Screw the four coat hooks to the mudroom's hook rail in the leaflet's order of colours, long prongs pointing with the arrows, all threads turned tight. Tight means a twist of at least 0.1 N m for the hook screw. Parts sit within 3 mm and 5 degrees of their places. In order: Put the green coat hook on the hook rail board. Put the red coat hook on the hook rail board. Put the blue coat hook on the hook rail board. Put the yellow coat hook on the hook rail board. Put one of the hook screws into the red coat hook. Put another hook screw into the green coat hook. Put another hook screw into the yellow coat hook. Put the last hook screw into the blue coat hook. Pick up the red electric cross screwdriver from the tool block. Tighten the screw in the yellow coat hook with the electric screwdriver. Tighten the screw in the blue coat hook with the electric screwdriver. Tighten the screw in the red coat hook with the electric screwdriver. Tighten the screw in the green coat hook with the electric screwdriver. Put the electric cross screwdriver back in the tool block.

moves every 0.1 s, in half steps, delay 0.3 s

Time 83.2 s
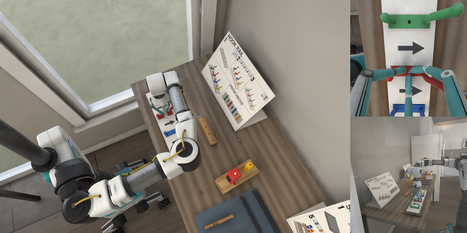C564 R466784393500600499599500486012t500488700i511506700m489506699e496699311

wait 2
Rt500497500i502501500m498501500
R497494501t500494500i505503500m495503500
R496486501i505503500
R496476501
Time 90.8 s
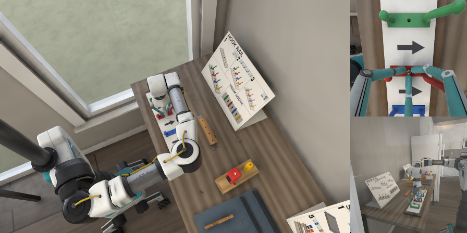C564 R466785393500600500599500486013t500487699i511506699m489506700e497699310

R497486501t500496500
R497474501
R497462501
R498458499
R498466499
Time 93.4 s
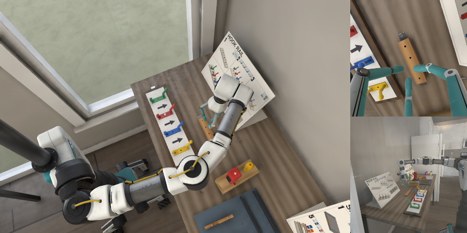C564 R526767371480598492583513445024t500482699i516509699m484509700e502697296

R500532494
hold
hold
hold
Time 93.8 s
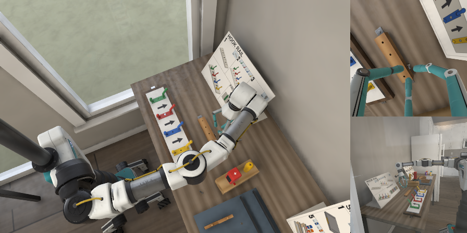C564 R537777366476596490578513438024t500482699i516509699m484509700e500703301

hold
hold
hold
R496494501
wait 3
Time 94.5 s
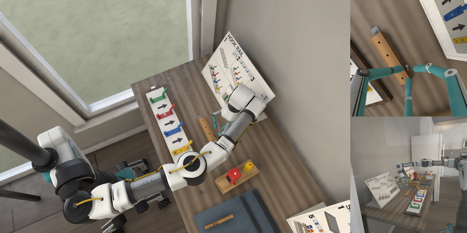C564 R537779365477597490578512438024t500482699i516509699m484509700e500704300

R492510499t500502500i498499500m503498500
R491524497t500505500i496498500m505497500
R487538493500502500500i496498500
R487544493t500501500i499499500
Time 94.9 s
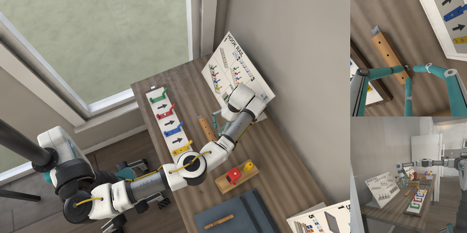C564 R537778365477597490578512438024t500482699i516509699m484509700e501704300

R485544495t500504499i495497498m506497498
R486538497t500502500i499499500m501500500
R489528496t500503499i496498499m504498499
R491518497t500499501i501501501m497501501
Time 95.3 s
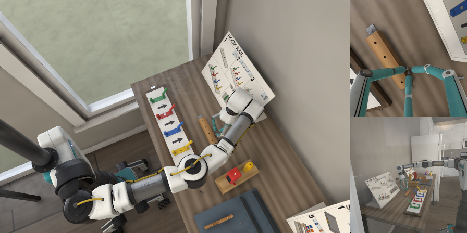C564 R535785364476597490577512437015t500486699i512507699m489506700e501706298

R494508498
hold
Rm498501500
R496498501
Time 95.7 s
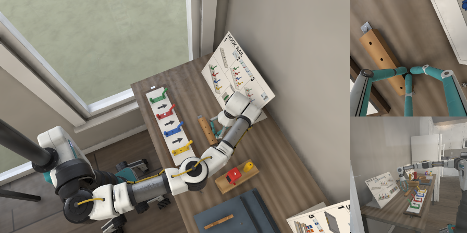C564 R534791364476597490577512437010t500488699i510506699m491505699e501709296

hold
Rt500503500i498499501m501499501
Rt500506500i496498501m503498501
Ri496497500
Rt500506500i495496500m505497500
Rt500501500i495497500
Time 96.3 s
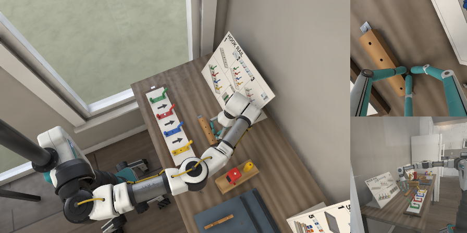C564 R534791364476597490577512437011t500488700i510506700m490506699e501710296

R499500502m506496499
R503500503t500504499i497498499m503498499
R511500506t500507498i494497497m505497498
R516500508
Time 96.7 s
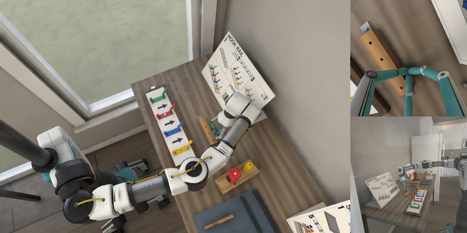C564 R534790364476597490577512437002t500493700i505503701m492505700e501710297

R522500510m505497498
R524496511500500500500t500505498m505497498
R524496511
R520498509
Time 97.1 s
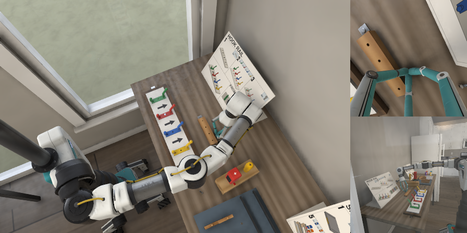C564 R536791365476597490577513437000t500495700i504503700m494504700e501710299

R511498506
hold
hold
hold
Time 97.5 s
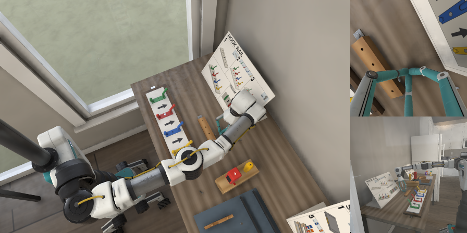C564 R541791367476597490577513437000t500495700i504503700m494504700e497711308

hold
hold
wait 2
R494498498
hold
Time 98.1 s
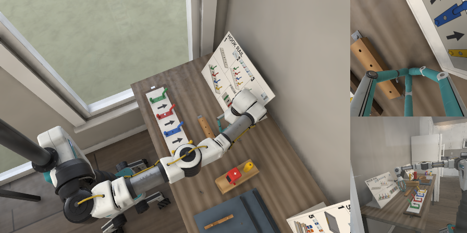C564 R541791367476597490577513437000t500495700i504503700m494504700e497711309

Rt500504498
hold
Ri495497498
R494490498t500501499i498498498m502498498
R491478497t500490500i508504499m493504499
R486468497507494505500t500478500i519511500m483510500
R480464497517484512500t500477501i521512501m481511501
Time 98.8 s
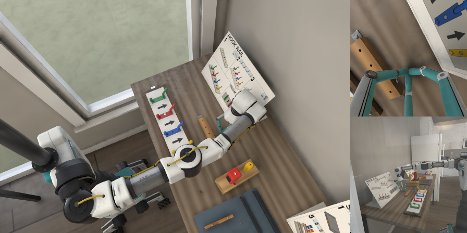C564 R541791367476597490577513437000t500495699i504503700m494504700e497711309

R475468499529472519500i514508500
R475476499538464524500t500495500
R474486501544460526500t500499500
R473494503546460525500
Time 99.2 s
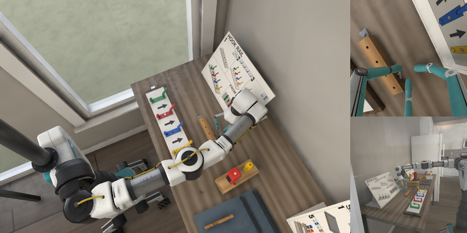C564 R540787367474596493579517441037t500474700i521513700m479512699e499709305

R476502502540470519500
R479508499526482511500
R486510497
hold
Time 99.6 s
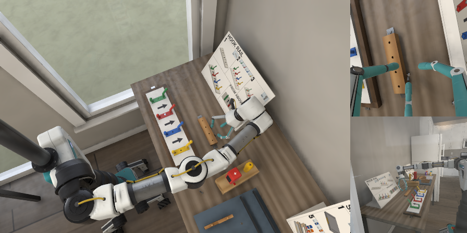C564 R535784368459591509585541468048t500469700i526516699m474515700e501713298

hold
hold
R494504500
R494512500498500499500
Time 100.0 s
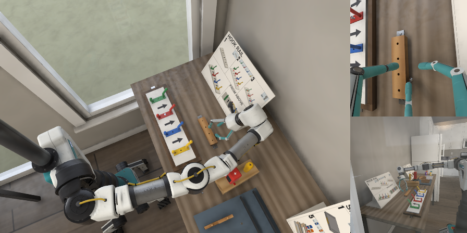C564 R532785368454587515585548480048t500469700i526516699m474515700e501716294

R494516500
R494514498
R494508498
R496504499
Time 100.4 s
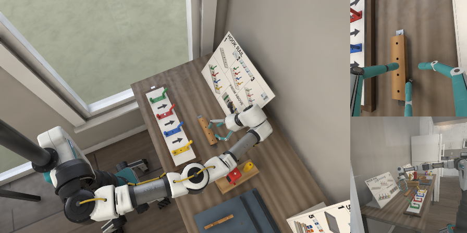C564 R532787368454588515585548479048t500469700i526516699m474515700e501717294

R500502500
R502502501m499501500
R504500499
R504500499m499502500
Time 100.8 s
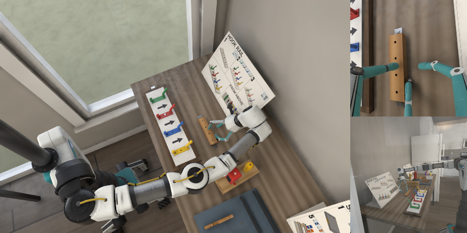C564 R532789368454588515585548479048t500469700i526516699m474514699e501718294

R506500500
R506498500
R503494499
R498488499
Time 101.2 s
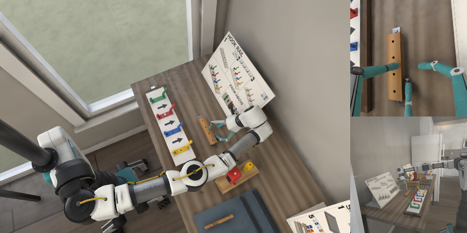C564 R533789368454588515585548479049t500469700i526516699m474515699e501718296

R492482499
R485478501
R482480502
R485484501
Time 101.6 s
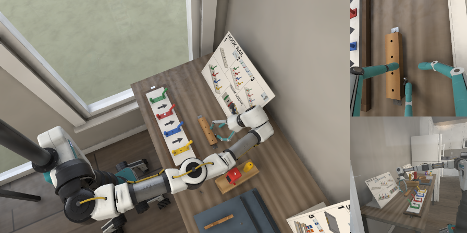C564 R535788368454588515585548479049t500469700i526516699m473516699e500718298

hold
R493494502
hold
hold
